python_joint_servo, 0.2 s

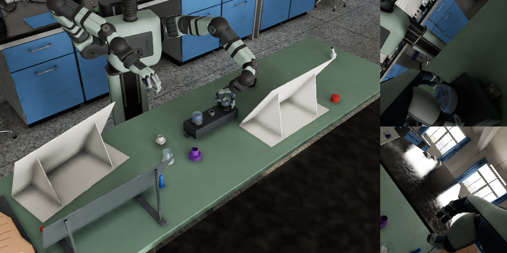R joints 161 25 30 112 18 0 -25, 555 -113 308, 31 12 -94, 88 35 33, 29, tips 12 18 104, 20 60 105, 5 60 105, -8 34 56. L joints 113 16 -5 61 -62 -86 -112, 481 266 74, 1 -1 -100, 91 41 0, 55, tips 12 -4 104, 19 -72 105, 5 -72 106, -9 -37 47. Torso joints 669. Base. Camera 1681 -562 1097, -69 37 -62, 47 88 0
right.servo_j([2.803, 0.429, 0.518, 1.958, 0.309, -0.007, -0.442])
right.gripper.move(0.029)
right.move_thumb(0.012, 0.018, 0.104)
right.move_index(0.020, 0.060, 0.105)
right.move_middle(0.005, 0.060, 0.105)
right.move_ring(-0.008, 0.034, 0.056)
left.servo_j([1.977, 0.281, -0.091, 1.060, -1.073, -1.494, -1.959])
left.gripper.move(0.055)
left.move_thumb(0.012, -0.004, 0.104)
left.move_index(0.019, -0.072, 0.105)
left.move_middle(0.005, -0.072, 0.106)
left.move_ring(-0.009, -0.037, 0.047)
torso.move(0.669)
base.move(0.000, 0.000, 0.000)

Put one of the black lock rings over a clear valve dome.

right.move_thumb(0.012, 0.018, 0.105)
left.servo_j([2.016, 0.341, -0.084, 1.127, -0.997, -1.389, -1.843])
left.gripper.move(0.060)
left.move_thumb(0.014, -0.001, 0.105)
left.move_index(0.019, -0.076, 0.105)
left.move_middle(0.005, -0.075, 0.106)
left.move_ring(-0.009, -0.036, 0.048)
